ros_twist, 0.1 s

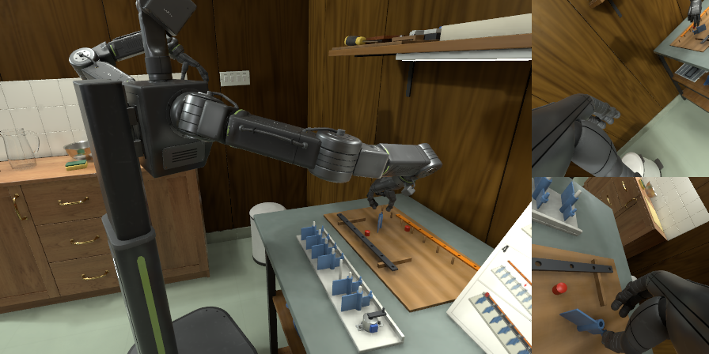R 534 -391 882, 25 8 -97, -26 97 1, 26, tips 13 20 104, 20 58 105, 5 59 105, -9 34 55, -18 33 50. L 292 360 1231, 0 0 -100, -90 43 0, 81, tips 13 10 103, 18 -89 104, 3 -90 105, -11 -90 102, -24 -88 86. Camera -208 -868 1310, 52 77 -36, 82 -58 -4

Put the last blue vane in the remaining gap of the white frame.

right_twist: {linear: {x: -0.001, y: -0.001, z: -0.004}, angular: {x: -0.03, y: 0.02, z: 0.01}}
right_gripper: {position: 0.026}
right_thumb: {thumb_x: 0.000, thumb_y: 0.000, thumb_z: 0.000}
right_index: {index_x: 0.000, index_y: 0.000, index_z: 0.000}
right_middle: {middle_x: 0.000, middle_y: 0.000, middle_z: 0.000}
right_ring: {ring_x: 0.000, ring_y: 0.000, ring_z: 0.000}
right_little: {little_x: 0.000, little_y: 0.000, little_z: 0.000}
left_twist: {linear: {x: 0.000, y: 0.000, z: 0.000}, angular: {x: 0.00, y: 0.00, z: 0.00}}
left_gripper: {position: 0.081}
left_thumb: {thumb_x: 0.000, thumb_y: 0.000, thumb_z: 0.000}
left_index: {index_x: 0.000, index_y: 0.000, index_z: 0.000}
left_middle: {middle_x: 0.000, middle_y: 0.000, middle_z: 0.000}
left_ring: {ring_x: 0.000, ring_y: 0.000, ring_z: 0.000}
left_little: {little_x: 0.000, little_y: 0.000, little_z: 0.000}
